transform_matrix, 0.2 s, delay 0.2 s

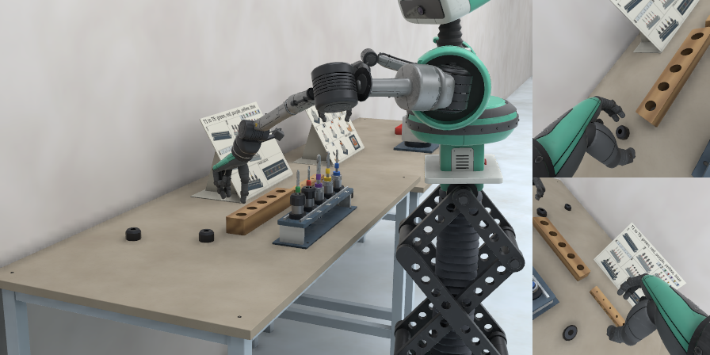R 357 -421 1061, 0 1 -100, 100 9 0, 58, tips 15 10 124, 24 83 125, 6 83 125, -10 40 66, -22 40 59. L 568 106 927, -1 0 -100, -80 60 1, 58, tips 14 -10 124, 24 -83 125, 6 -84 125, -10 -40 66, -21 -39 60. Base. Camera 87 2038 1473, 19 -95 -24, -98 -20 0
right matrix: -0.091 0.996 -0.004 0.357 0.996 0.091 0.006 -0.421 0.007 -0.003 -1.000 1.061; gripper: 0.058; thumb: 0.015 0.010 0.124; index: 0.024 0.083 0.125; middle: 0.006 0.083 0.125; ring: -0.010 0.040 0.066; little: -0.022 0.040 0.059
left matrix: -0.600 -0.800 -0.014 0.568 -0.800 0.600 -0.002 0.106 0.010 0.010 -1.000 0.927; gripper: 0.058; thumb: 0.014 -0.010 0.124; index: 0.024 -0.083 0.125; middle: 0.006 -0.084 0.125; ring: -0.010 -0.040 0.066; little: -0.021 -0.039 0.060
base: 0.000 0.000 0.000

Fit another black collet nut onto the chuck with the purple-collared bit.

right matrix: -0.091 0.996 -0.004 0.357 0.996 0.091 0.007 -0.421 0.008 -0.004 -1.000 1.061; little: -0.021 0.040 0.059
left matrix: -0.487 -0.874 -0.001 0.636 -0.874 0.487 0.001 0.121 -0.001 0.001 -1.000 0.871; thumb: 0.015 -0.010 0.124; index: 0.024 -0.084 0.125; middle: 0.007 -0.084 0.125; little: -0.021 -0.039 0.059
